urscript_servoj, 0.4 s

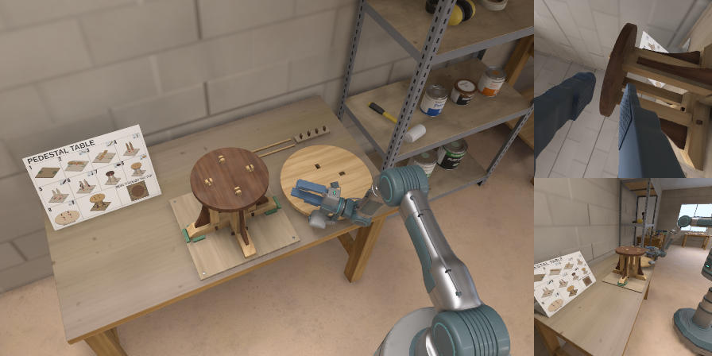R joints 15 80 83 -63 -94 -73, 723 42 969, 64 75 19, 10 17 -98, 34. Torso joints 315. Base. Camera -60 577 2247, 54 -29 -79, -45 -89 2
servoj([0.2617, 1.3971, 1.4548, -1.0956, -1.6357, -1.2792])
rq_move(160)
set_torso([0.315])
set_base([0.000, 0.000, 0.0000])

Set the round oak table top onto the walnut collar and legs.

servoj([0.3672, 1.4246, 1.7021, -0.8760, -1.6330, -1.5042])
